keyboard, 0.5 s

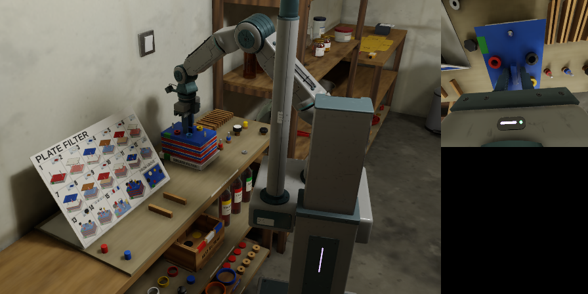R -125 692 1413, 0 100 0, 51 0 86, 24. Base. Camera 833, 0 48 88, 100 0 0

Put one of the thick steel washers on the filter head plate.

> a16 r45 s1 i2 q3
